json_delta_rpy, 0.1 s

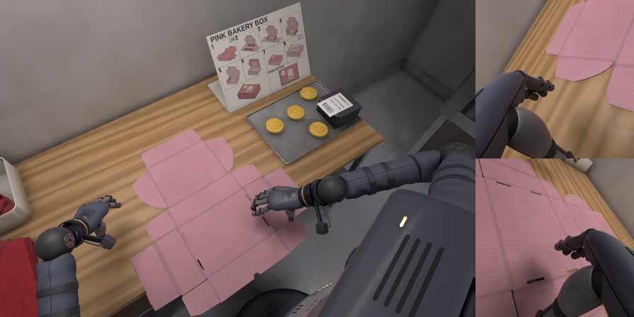R 373 -123 855, 9 15 -98, 64 75 17, 96, tips 15 -12 123, 21 104 125, 4 107 125, -13 107 122, -28 104 102. L 589 299 906, 4 -4 -100, -80 60 -6, 96, tips 15 12 123, 21 -106 124, 4 -106 126, -13 -107 122, -28 -104 102. Base. Camera 138 154 1728, 45 -29 -84, -54 -84 0

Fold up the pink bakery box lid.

{"left": {"position": {"x": -0.3, "y": 0.0, "z": 0.2}}, "base": {"forward": -13.1, "left": 0.0, "turn_left": 0.0}}
